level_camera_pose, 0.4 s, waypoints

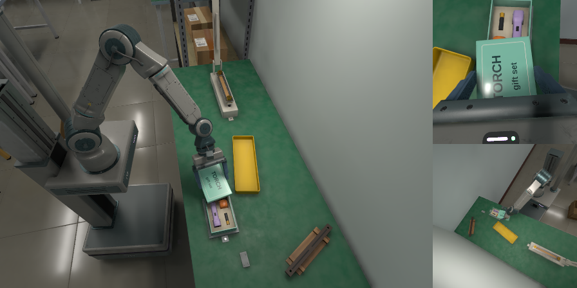R -11 810 439, 20 83 -51, -93 0 -36, 100. Base. Camera 888, 0 79 61, 100 0 0
R497702360520583449407500464100 B500500500

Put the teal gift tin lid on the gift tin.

R501704343513580441402500479094
